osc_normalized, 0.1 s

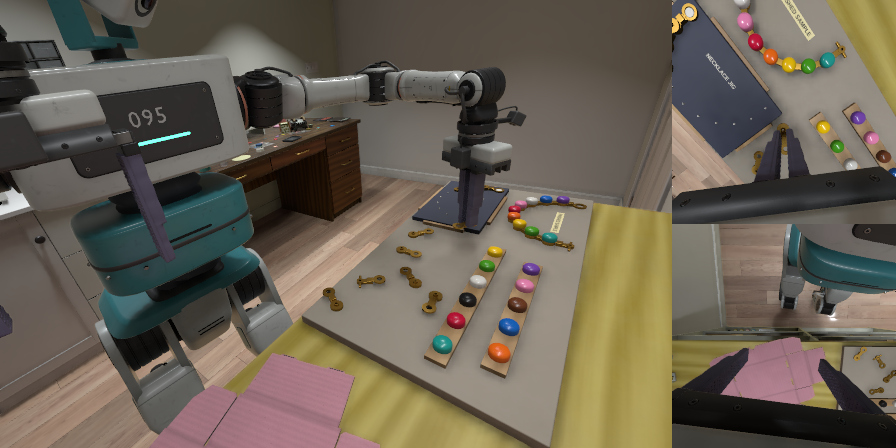R 305 -139 1053, 0 0 -100, 0 100 0, 128. L 407 470 889, 1 0 -100, 94 -35 1, 10. Base. Camera 666 -126 1221, -67 58 -47, 69 71 -10

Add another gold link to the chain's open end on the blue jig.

[0.000, 0.000, 0.000, 0.000, 0.000, 0.000, -1.00, -0.030, 0.049, 0.006, 0.010, 0.008, -0.197, 0.99, 0.000, 0.000, 0.000]
